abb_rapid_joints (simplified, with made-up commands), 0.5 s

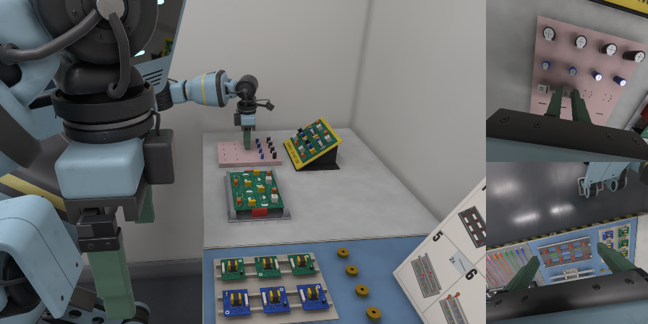R joints 47 128 29 102 141 -114 30, 317 -385 347, 0 0 -100, 0 100 0, 110. L joints 132 73 -89 88 -88 96 15, 520 507 35, 1 0 -100, 0 -100 0, 18. Torso joints 256. Base. Camera 392 -643 570, 9 88 -47, 100 -10 1
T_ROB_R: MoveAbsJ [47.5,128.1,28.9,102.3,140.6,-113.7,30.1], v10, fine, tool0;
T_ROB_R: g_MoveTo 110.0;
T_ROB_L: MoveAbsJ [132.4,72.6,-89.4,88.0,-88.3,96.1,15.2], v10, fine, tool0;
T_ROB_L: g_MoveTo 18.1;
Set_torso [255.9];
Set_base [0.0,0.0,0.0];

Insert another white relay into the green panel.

T_ROB_L: MoveAbsJ [135.0,71.5,-86.9,91.7,-86.8,100.8,20.3], v100, fine, tool0;
T_ROB_L: g_MoveTo 10.0;
Set_base [-0.1,0.0,0.0];
